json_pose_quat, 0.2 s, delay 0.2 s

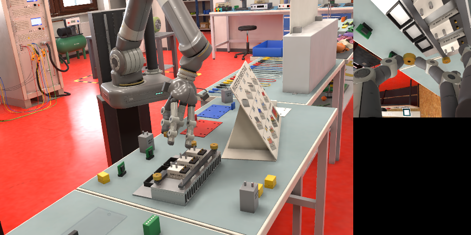R 570 -35 155, -2 -41 -91, 100 -2 -2, 19, tips 0 -28 175, 30 95 177, 0 14 177, -30 96 176. Base. Camera 1642 -448 606, -87 36 -34, 41 91 -8
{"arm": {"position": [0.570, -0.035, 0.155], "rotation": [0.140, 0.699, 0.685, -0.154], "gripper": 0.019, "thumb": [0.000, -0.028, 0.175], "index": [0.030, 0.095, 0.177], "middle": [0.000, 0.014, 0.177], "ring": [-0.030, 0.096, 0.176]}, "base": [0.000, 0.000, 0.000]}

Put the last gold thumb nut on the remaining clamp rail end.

{"arm": {"position": [0.648, -0.054, 0.147], "rotation": [0.187, 0.419, 0.884, -0.093], "gripper": 0.005, "thumb": [0.000, -0.016, 0.171], "middle": [0.000, -0.004, 0.169], "ring": [-0.030, 0.095, 0.176]}}
